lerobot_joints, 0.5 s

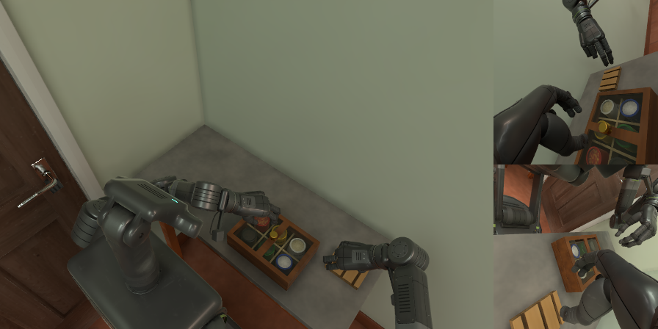R joints 80 62 -76 92 123 -81 -104, 449 -260 137, 25 18 -95, -58 82 0, 61, tips 15 8 124, 24 85 126, 6 85 125, -10 40 66, -21 39 60. L joints 52 20 -50 137 29 -95 28, 384 -11 195, 32 -9 -94, -65 70 -29, 37, tips 15 -21 125, 24 -73 126, 6 -73 125, -10 -40 67, -21 -39 60. Torso joints 256. Camera -45 -315 1072, 49 42 -76, 66 -75 1
{"right_j1.pos": 80.3, "right_j2.pos": 61.7, "right_j3.pos": -75.6, "right_j4.pos": 92.3, "right_j5.pos": 122.8, "right_j6.pos": -81.3, "right_j7.pos": -103.8, "right_grip.pos": 64, "right_thumb_x.pos": 14.7, "right_thumb_y.pos": 8.4, "right_thumb_z.pos": 124.3, "right_index_x.pos": 24.0, "right_index_y.pos": 84.5, "right_index_z.pos": 125.6, "right_middle_x.pos": 6.2, "right_middle_y.pos": 84.8, "right_middle_z.pos": 125.4, "right_ring_x.pos": -9.6, "right_ring_y.pos": 40.2, "right_ring_z.pos": 65.8, "right_little_x.pos": -20.9, "right_little_y.pos": 38.8, "right_little_z.pos": 59.8, "left_j1.pos": 51.7, "left_j2.pos": 19.8, "left_j3.pos": -49.6, "left_j4.pos": 137.4, "left_j5.pos": 29.1, "left_j6.pos": -94.6, "left_j7.pos": 28.0, "left_grip.pos": 38, "left_thumb_x.pos": 14.8, "left_thumb_y.pos": -21.0, "left_thumb_z.pos": 124.6, "left_index_x.pos": 24.0, "left_index_y.pos": -72.7, "left_index_z.pos": 125.6, "left_middle_x.pos": 6.5, "left_middle_y.pos": -73.0, "left_middle_z.pos": 125.3, "left_ring_x.pos": -10.0, "left_ring_y.pos": -40.3, "left_ring_z.pos": 66.6, "left_little_x.pos": -21.5, "left_little_y.pos": -39.1, "left_little_z.pos": 60.0, "t1.pos": 256.3}

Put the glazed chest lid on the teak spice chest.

{"right_j1.pos": 80.3, "right_j2.pos": 61.7, "right_j3.pos": -75.6, "right_j4.pos": 92.2, "right_j5.pos": 122.8, "right_j6.pos": -81.4, "right_j7.pos": -103.8, "right_grip.pos": 64, "right_thumb_x.pos": 14.8, "right_thumb_y.pos": 8.1, "right_thumb_z.pos": 124.3, "right_index_x.pos": 23.9, "right_index_y.pos": 84.4, "right_index_z.pos": 125.6, "right_middle_x.pos": 6.2, "right_middle_y.pos": 84.7, "right_middle_z.pos": 125.4, "right_ring_x.pos": -10.0, "right_ring_y.pos": 40.8, "right_ring_z.pos": 65.3, "right_little_x.pos": -20.6, "right_little_y.pos": 38.9, "right_little_z.pos": 59.9, "left_j1.pos": 51.4, "left_j2.pos": 20.4, "left_j3.pos": -49.3, "left_j4.pos": 139.0, "left_j5.pos": 28.3, "left_j6.pos": -94.3, "left_j7.pos": 28.2, "left_grip.pos": 39, "left_thumb_x.pos": 14.8, "left_thumb_y.pos": -20.7, "left_thumb_z.pos": 124.6, "left_index_x.pos": 24.1, "left_index_y.pos": -72.4, "left_index_z.pos": 125.6, "left_middle_x.pos": 6.0, "left_middle_y.pos": -73.1, "left_middle_z.pos": 125.4, "left_ring_x.pos": -10.1, "left_ring_y.pos": -41.1, "left_ring_z.pos": 66.1, "left_little_x.pos": -21.3, "left_little_y.pos": -39.1, "left_little_z.pos": 60.1, "t1.pos": 256.3}
